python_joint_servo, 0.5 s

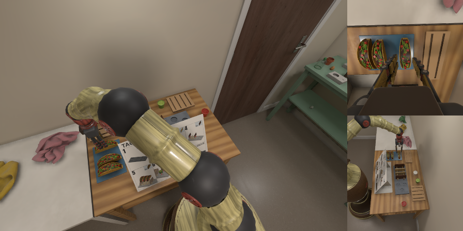R joints -42 33 23 73 0 50 -57, 543 454 98, 0 0 -100, 99 15 0, 46. Torso joints 255. Base. Camera 50 179 887, 58 -16 -80, -26 -97 1
arm.servo_j([-0.724, 0.583, 0.403, 1.276, -0.003, 0.873, -0.998])
arm.gripper.move(0.046)
torso.move(0.255)
base.move(0.000, 0.000, 0.000)

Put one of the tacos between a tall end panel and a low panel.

arm.servo_j([-0.727, 0.605, 0.407, 1.264, -0.002, 0.859, -1.003])
